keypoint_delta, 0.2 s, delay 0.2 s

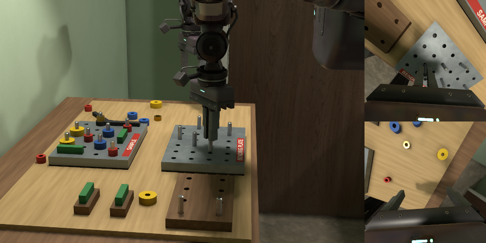R 32 404 1584, 0 100 0, -40 0 92, 110. L 66 441 1185, 0 100 0, -54 0 84, 8. Base. Camera 523, 0 33 94, 100 0 0

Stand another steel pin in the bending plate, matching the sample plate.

R500500500 L500520499504500493495500507 B500500500
